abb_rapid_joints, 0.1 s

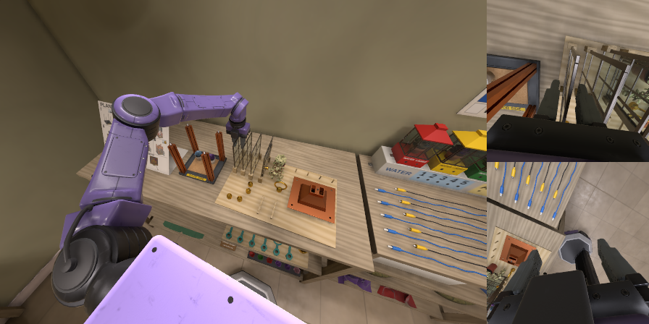R joints 167 17 -22 85 16 -91 48, 462 -480 400, 0 0 -100, -71 -71 0, 94. L joints 109 38 52 72 89 81 7, 617 301 154, 5 0 -100, 8 -100 0, 29. Torso joints 842. Base. Head 26 50. Camera 120 34 694, 58 28 -77, 44 -90 0
T_ROB_R: MoveAbsJ [167.0,16.9,-22.4,84.9,16.5,-91.1,48.5], vmax, fine, tool0;
T_ROB_R: g_MoveTo 94.0;
T_ROB_L: MoveAbsJ [109.3,38.4,51.6,72.1,88.9,80.9,6.7], vmax, fine, tool0;
T_ROB_L: g_MoveTo 28.5;
Set_torso [841.9];
Set_base [0.0,0.0,0.0];
Set_head [26.1,50.0];

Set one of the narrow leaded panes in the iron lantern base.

T_ROB_L: g_MoveTo 0.0;
